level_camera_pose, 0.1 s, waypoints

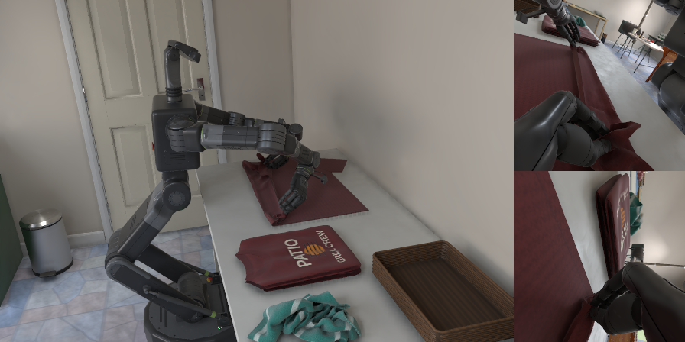R 58 828 1627, -68 72 -13, 20 1 -98, 0, tips 14 41 124, 19 53 126, 5 46 123, -12 47 122, -27 49 110. L -8 806 2079, -83 53 -16, -19 0 98, 2, tips 15 -35 125, 21 -52 126, 3 -52 126, -13 -48 122, -28 -49 110. Base. Camera 1667, -2 38 93, 100 7 0
R515707657432572487520501402000t500500500i500500500m500500500r500500500l500500500 L498702770417553484481500598002t500500500i500500500m500500500r500500500l500500500 B500500500

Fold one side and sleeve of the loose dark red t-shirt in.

R515707657433573487520500402000t505529485i501480491m500496498r500501500 L498702770417553484481500598000t504467484i498520491m502509496r500501500l501499500
